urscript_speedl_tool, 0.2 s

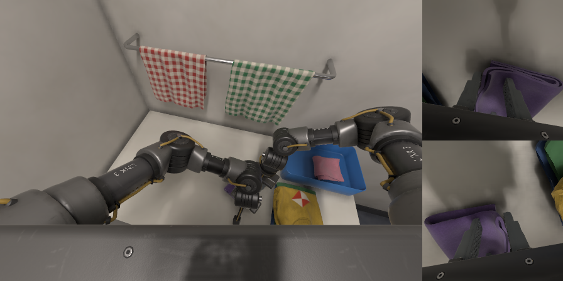R 210 722 231, -13 97 -19, 76 -2 -65, 35. L 148 722 165, 16 97 16, -75 2 66, 35. Base. Head 0 56. Camera 758, 0 83 56, 100 0 0

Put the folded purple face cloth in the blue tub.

speedl(in_tool([-0.004, 0.022, -0.010, -0.25, 0.00, -0.02]), a=5) # right
rq_move(156) # right
speedl(in_tool([-0.002, -0.037, -0.011, 0.24, 0.00, -0.03]), a=5) # left
rq_move(156) # left
set_base([0.000, 0.000, 0.00])
set_head([0.00, 0.00])
